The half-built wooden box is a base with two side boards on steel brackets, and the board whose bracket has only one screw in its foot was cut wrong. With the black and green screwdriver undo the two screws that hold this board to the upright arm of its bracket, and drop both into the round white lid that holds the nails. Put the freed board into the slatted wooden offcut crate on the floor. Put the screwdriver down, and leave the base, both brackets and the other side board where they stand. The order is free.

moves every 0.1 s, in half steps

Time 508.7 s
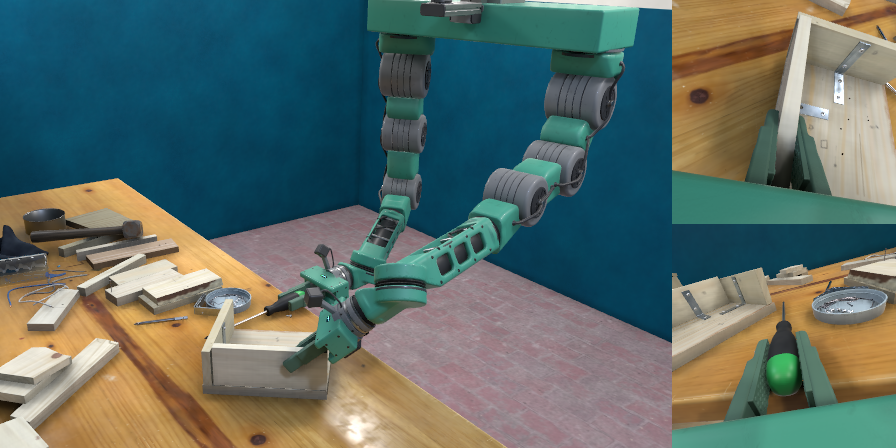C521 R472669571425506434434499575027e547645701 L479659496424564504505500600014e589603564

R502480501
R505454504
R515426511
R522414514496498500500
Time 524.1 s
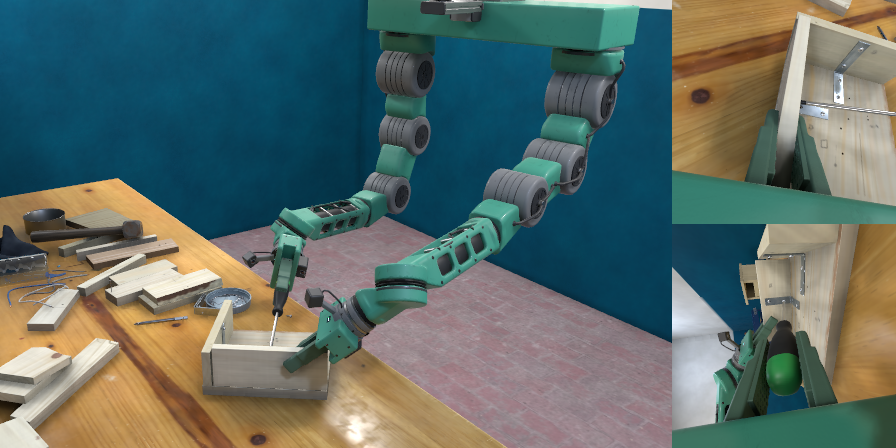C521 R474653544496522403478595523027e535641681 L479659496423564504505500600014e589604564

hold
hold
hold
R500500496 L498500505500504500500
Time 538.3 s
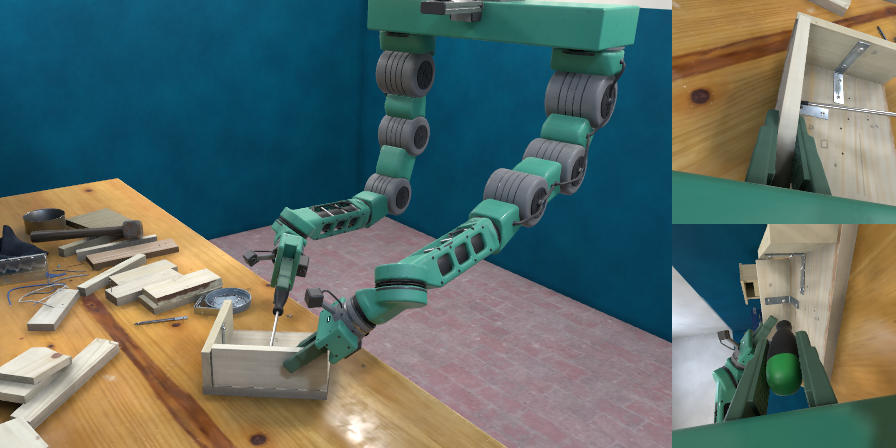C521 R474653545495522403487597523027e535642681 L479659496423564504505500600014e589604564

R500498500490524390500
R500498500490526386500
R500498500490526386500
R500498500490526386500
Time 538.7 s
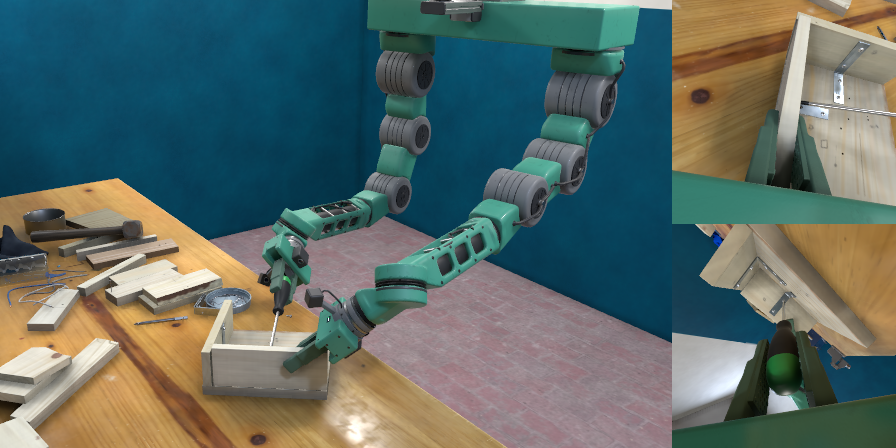C521 R474653545495522402565575513027e536641681 L479659496423564504505500600014e589604564

R500498500490526386500
R500498500491528384500
R500498500491526384500
R498498499490526386500
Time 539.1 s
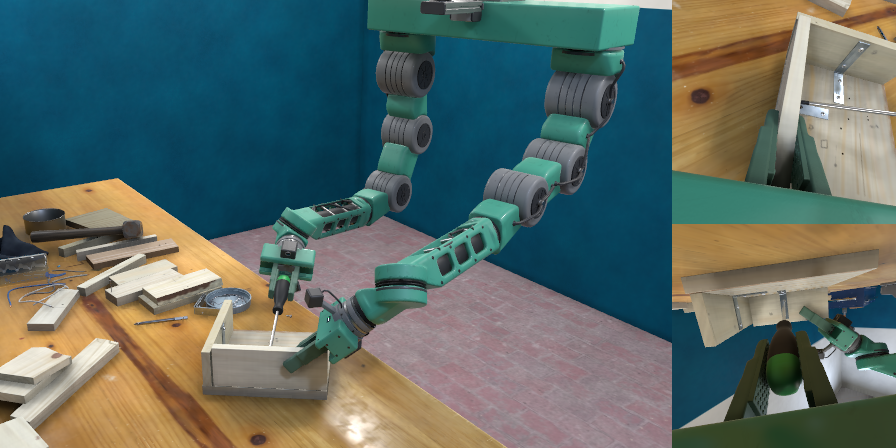C521 R474653545495522403600502495027e536640682 L479659496423564504505500600014e589604564

R500500500489526388500
R501498498490526386500
R501498498491526384500
R498498499490526386500
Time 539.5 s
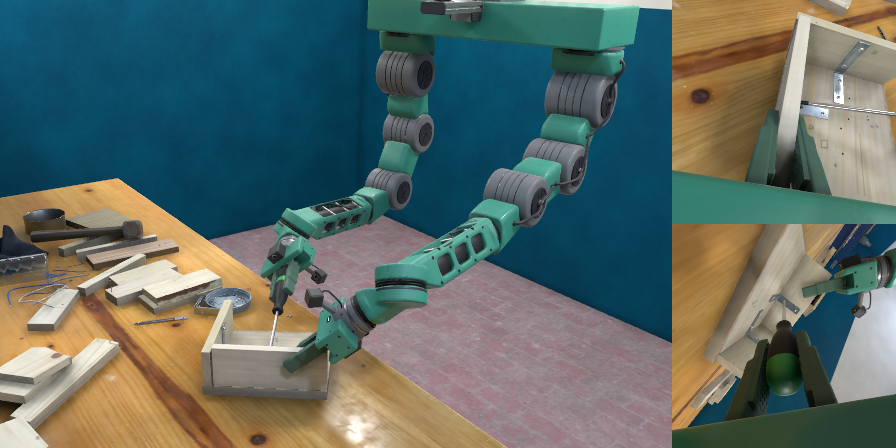C521 R474653545494522403567428480027e536638682 L479659496423564504505500600014e589604564

R498498499490526386500
R500498500492526387500
R500498500492526387500
R500500500491528384500
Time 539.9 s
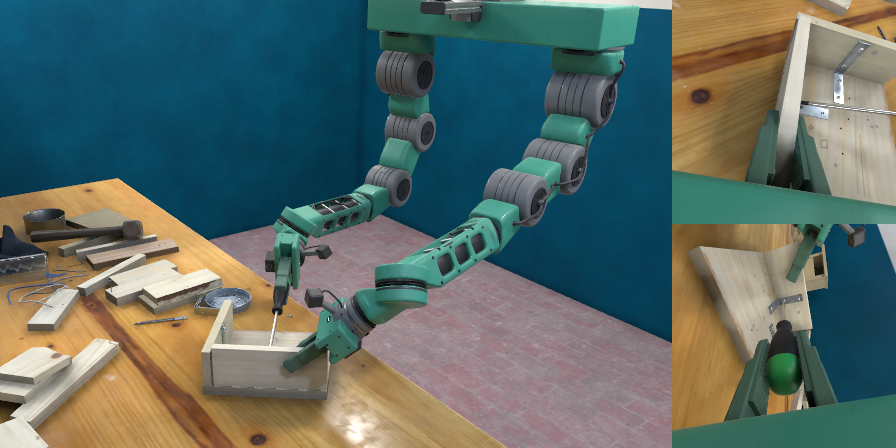C521 R474653545494523403489403478027e536636682 L479659496423564504505500600014e589604564

R500500500491528384500
R500498500491526384500
R500500500491526384500
R498500499492526387500
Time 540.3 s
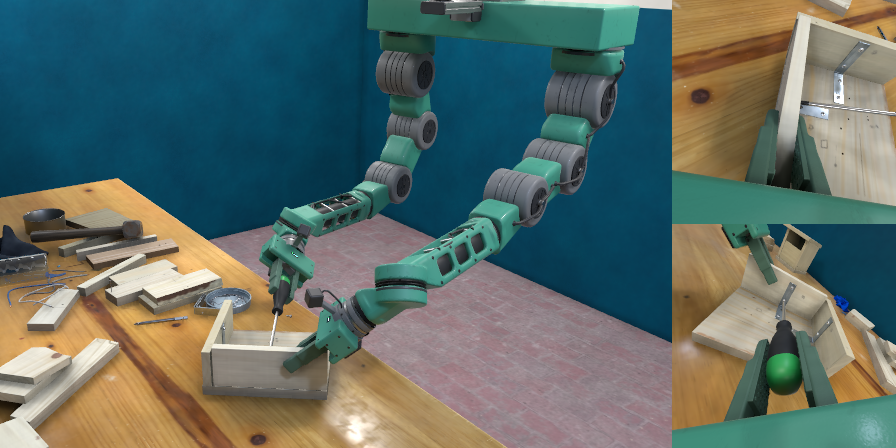C521 R474653545495523403418444491027e536633681 L479659496423564504505500600014e589604564

R500498500492526385500
R500498500492526387500
R500500500491526384500
R500500500491526384500
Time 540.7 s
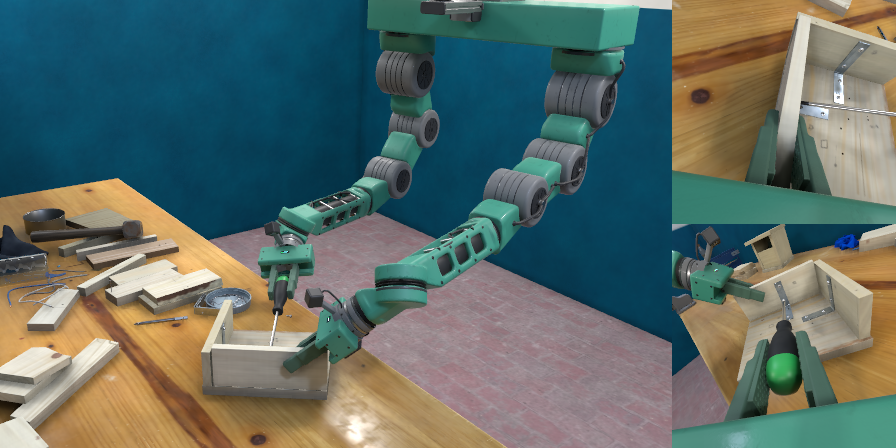C521 R474653545496523403403523510027e535630681 L479659496423564504505500600014e589604564

R500498500490526386500
R500498500491524393500
R501498498493516431500 L499500502
R499498497 L499500502500502500500
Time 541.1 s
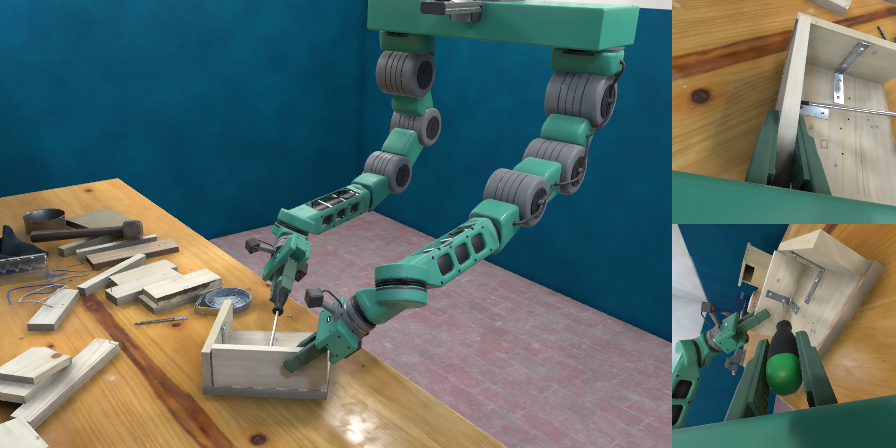C521 R474653545496523403444580521027e535626681 L479659496423564504505500600014e589604564

R499498493 L499500506500504500500
R499498493499498508500 L499500508
R500498491501488547500
R500498491505480588500
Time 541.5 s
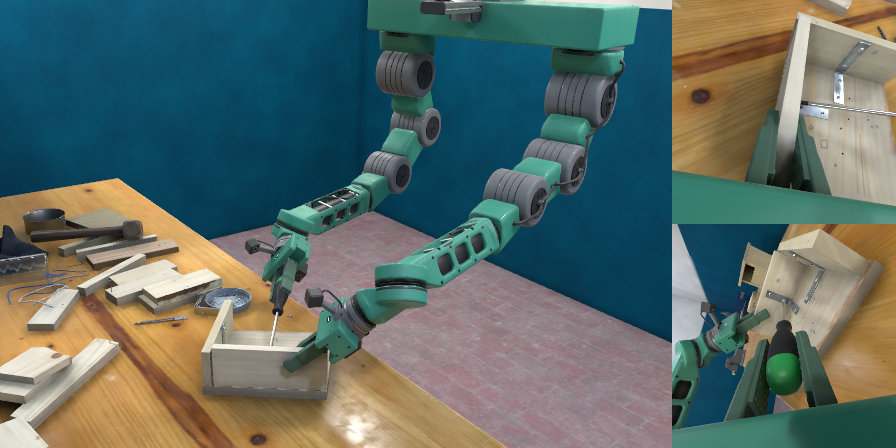C521 R474653545496523403435574520027e535627681 L479659496423564503505500600014e589604564

R500498491507474611500 L499500508500506500500
R501498492507474617500
R501498492507474617500
R501500492507474617500
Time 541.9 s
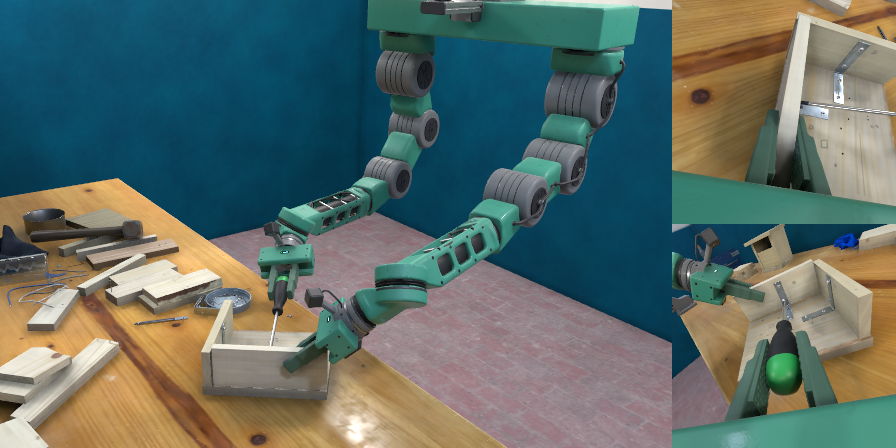C521 R474653545495523403400504506027e535631681 L479659496423564504505500600014e589604564

R499500493509472618500
R499500493508472620500
R501500494509472618500
R501500492507474617500
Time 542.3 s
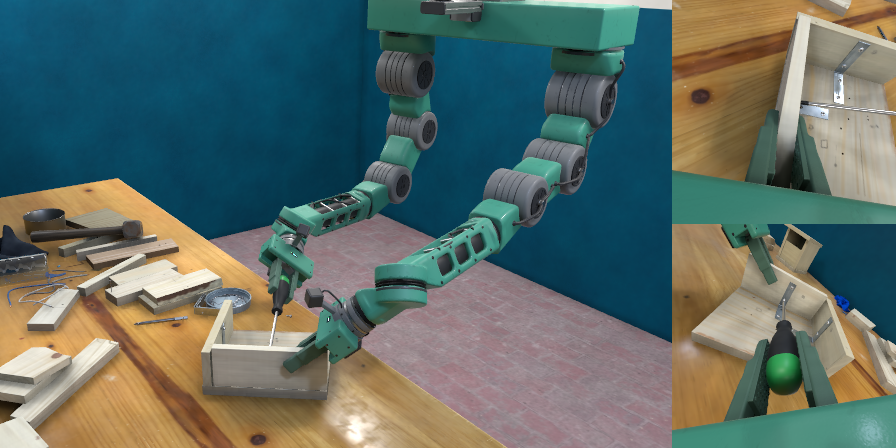C521 R474653545495523403431429486027e535634681 L479659496423564504505500600014e589604564

R501500492507474617500
R501500494507474617500
R499500493508474620500
R499500493509474618500
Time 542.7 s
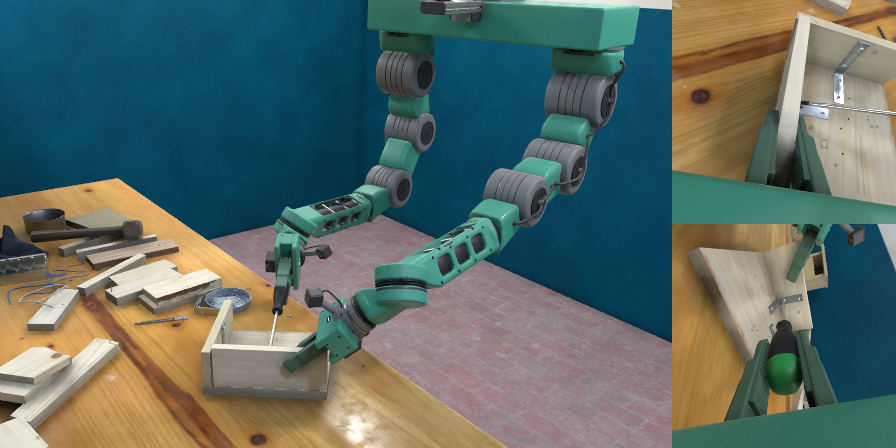C521 R474653545494523403509403477027e536637682 L479659496423564504505500600014e589604564

R499500493509474618500
R499500493509474618500
R499500493507474617500
R499500493507474617500
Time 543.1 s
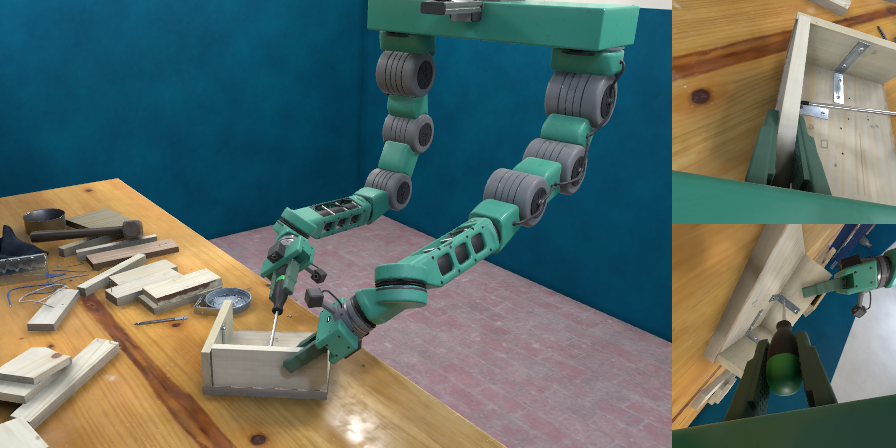C521 R474653545495522403581444483027e536639682 L479659496423564504505500600014e589604564

R499498493507474617500
R499498493507474617500
R499498493509474618500
R499498493507474617500
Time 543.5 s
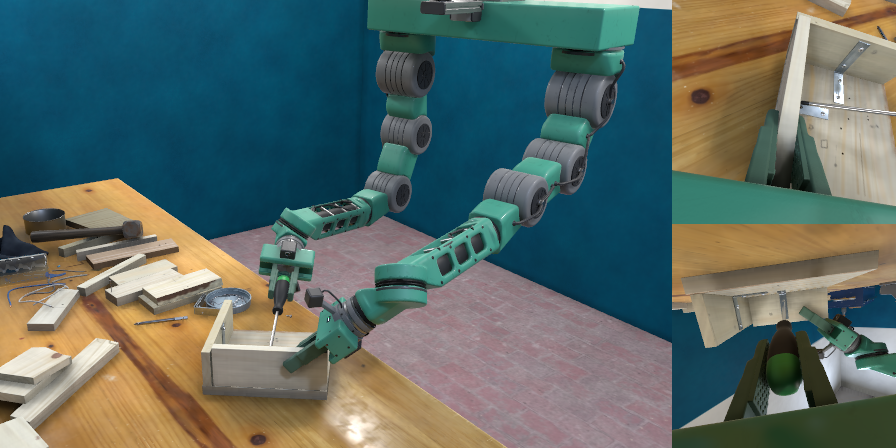C521 R474653545495522403597523500027e536640681 L479659496423564504505500600014e589604564

R499500493506474619500
R499500493506474619500
R500498491508474620500
R500498491507474617500
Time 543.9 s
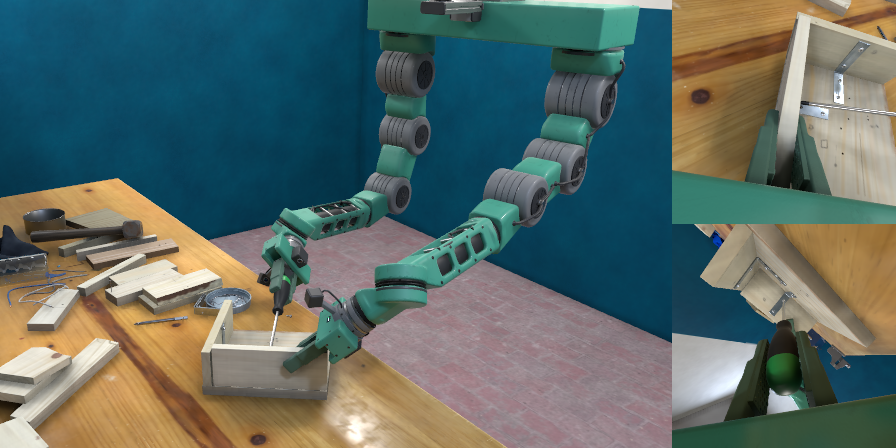C521 R474653545496522403547587518027e535641681 L479659496423564504505500600014e589604564

R499498493507474617500
R501498492506476610500
R501498492503484571500
hold
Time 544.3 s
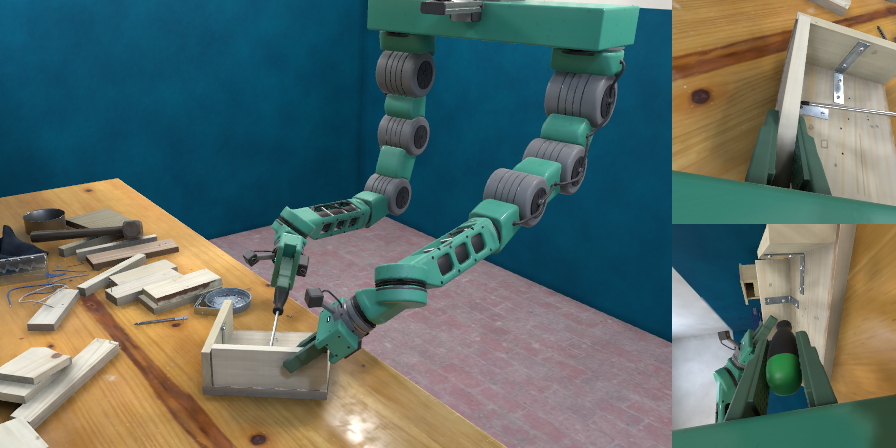C521 R474653545496523403477595523027e535642681 L479659496423564504505500600014e589604564

R499498493499498508500
hold
hold
R500500496 L500500504502502501500
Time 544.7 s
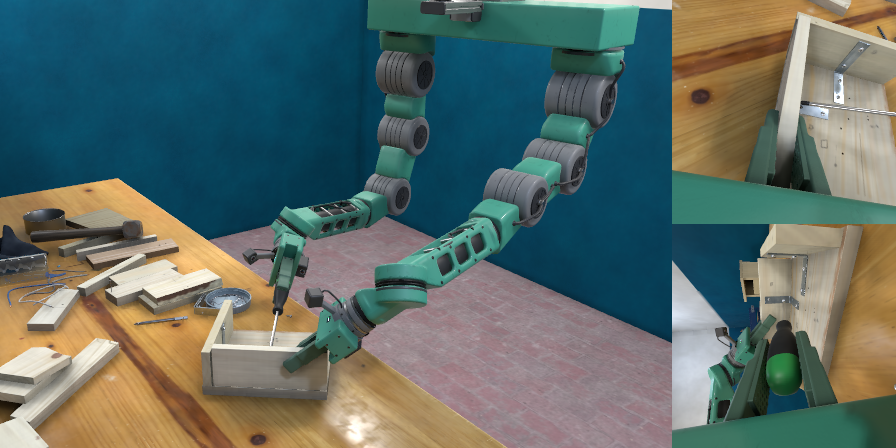C521 R474653545496523403475594523027e535642681 L479659496423564504505500600014e589604564

R501500498499502493500 L499500502
R500500500496510455500 L500500500
R500500500493520413500 L500500500500500500500
R500500500490526390500
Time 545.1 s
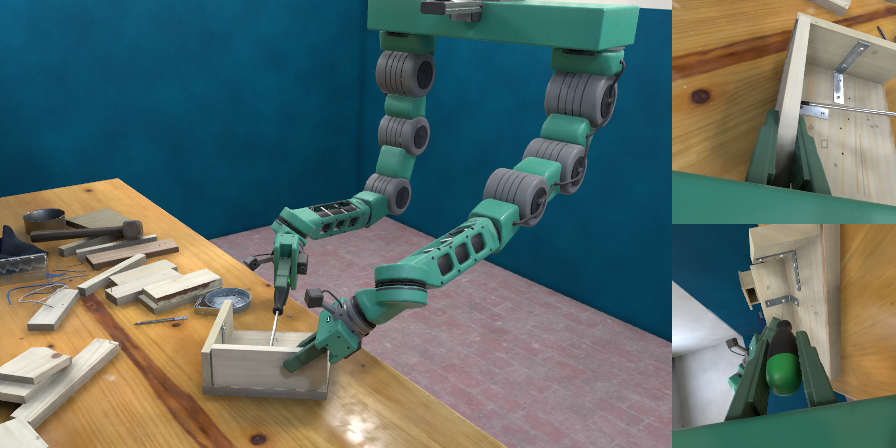C521 R474653545496522403507597522027e535642681 L479659496423564504505500600014e589604564

R500498500490526386500
R500498500492526387500
R500498500490526386500
R500498500490526386500
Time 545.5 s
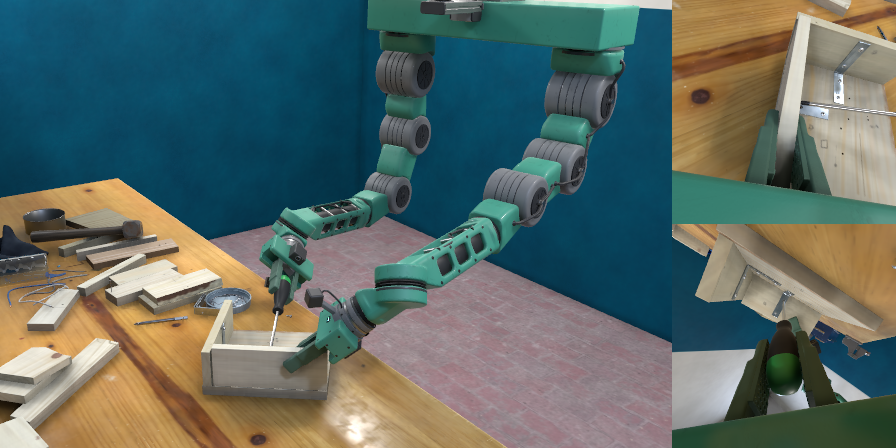C521 R474653545495522402579560510027e536641682 L479659496423564504505500600014e589604564

R500498500490526386500
R500498500490526386500
R501498498490528386500
R501498498492526387500
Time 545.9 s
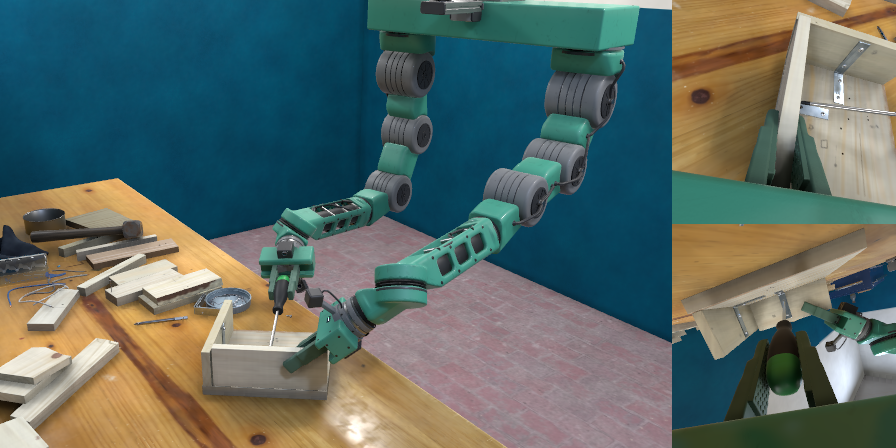C521 R474653545494522403598482490027e536640682 L479659496423564504505500600014e589604564

R498498499490526386500
R498498499491526384500
R500498500491528384500
R500498500490528386500
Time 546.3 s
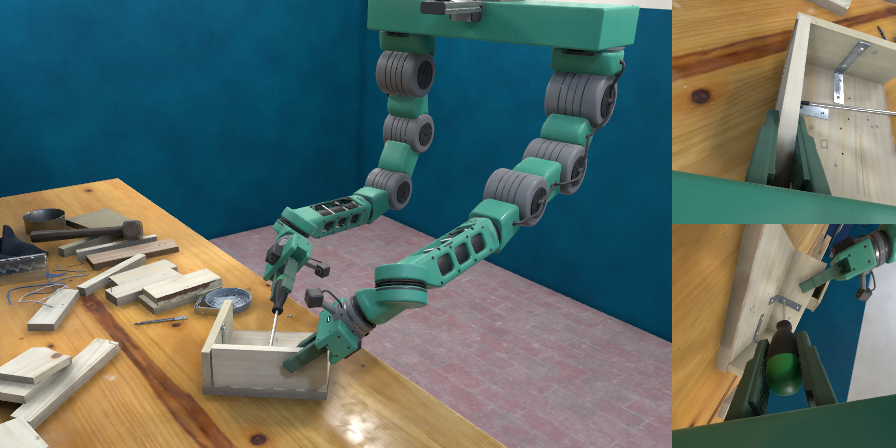C521 R474653545494523403550416477027e536638682 L479659496423564504505500600014e589604564

R500500500490528386500
R498500499490526386500
R498500499490526386500
R500498500490526386500
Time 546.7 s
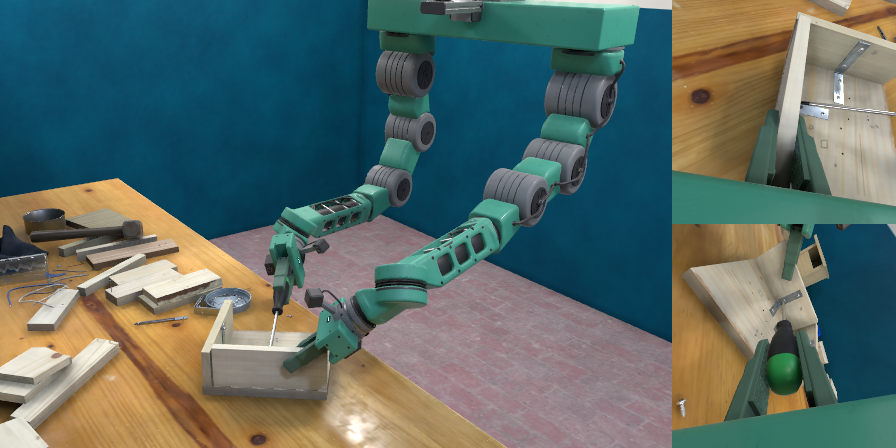C521 R474653545494523403468407480027e536636682 L479659496423564504505500600014e589604564

R500498500491528384500
R500498500491526384500
R498500499490526386500
R500500500490526386500
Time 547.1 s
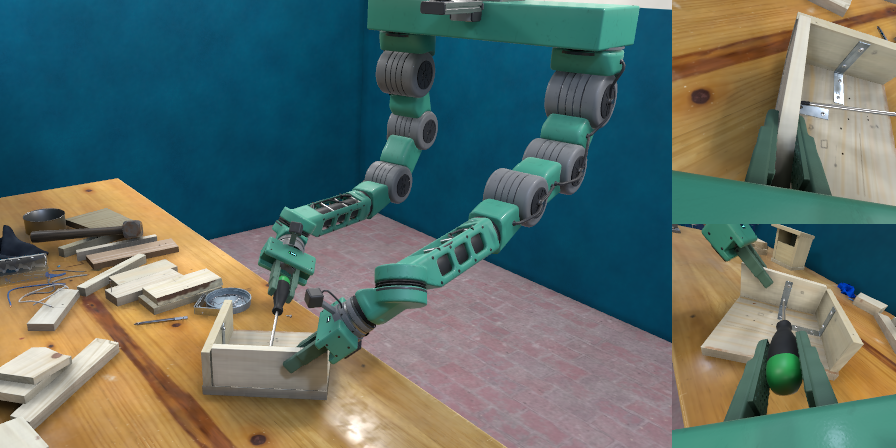C521 R474653545495523403408462496027e536633681 L479659496423564504505500600014e589604564

R500498500490526386500
R500498500491526384500
R500498500491526384500
R500498500490526386500
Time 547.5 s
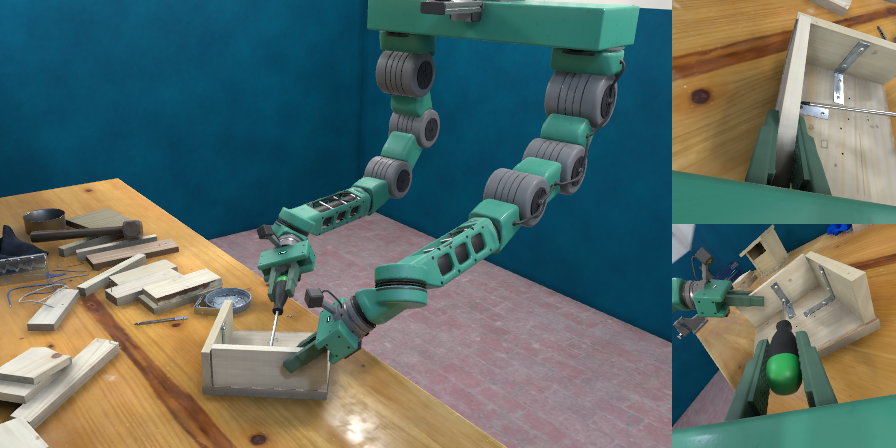C521 R474653545496523403411543514027e535630681 L479659496423564504505500600014e589604564

R500498500491524393500
R499498497493514433500 L499500502
R499498497496506474500 L500500504500502500500
R501498494 L499500506500504500500
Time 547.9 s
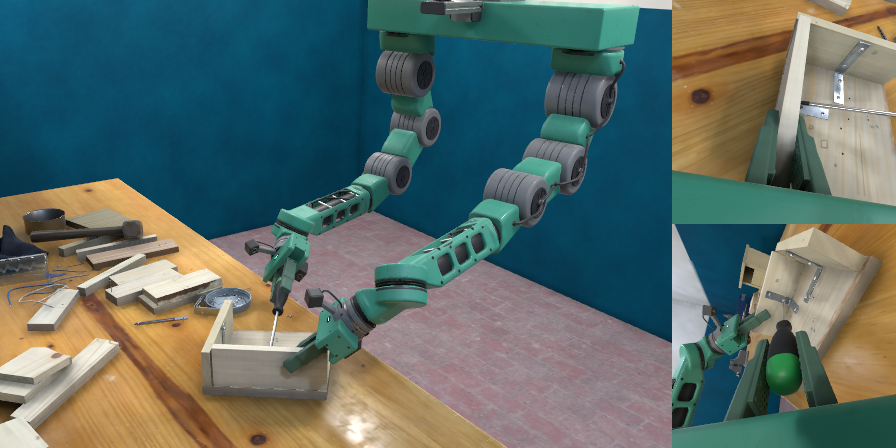C521 R474653545496523403446581521027e535627681 L479659496423564504505500600014e589604564

R500498491499498508500 L499500508
R500498491501490547500
R500498491506480590500
R500498491507474613500
